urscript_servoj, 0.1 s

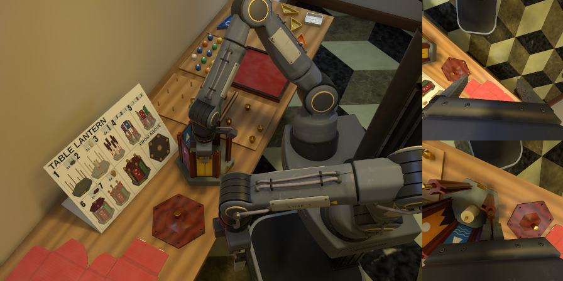R joints 8 37 23 110 -46 50 57, 432 -153 944, 0 0 -100, 20 98 0, 3. L joints -10 15 -2 96 -20 73 15, 435 222 1124, 0 0 -100, 0 100 0, 110. Torso joints 575. Base. Camera 556 573 1987, -12 -60 -79, -98 20 0
servoj([0.1474, 0.6477, 0.3942, 1.9133, -0.8010, 0.8656, 0.9941]) # right
rq_move(248) # right
servoj([-0.1755, 0.2568, -0.0306, 1.6811, -0.3542, 1.2751, 0.2621]) # left
rq_move(0) # left
set_torso([0.575])
set_base([0.000, 0.000, 0.0000])

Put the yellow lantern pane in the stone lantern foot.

servoj([0.1488, 0.6472, 0.3951, 1.9137, -0.8016, 0.8660, 0.9897]) # right
rq_move(255) # right
set_base([0.000, 0.000, 0.0006])
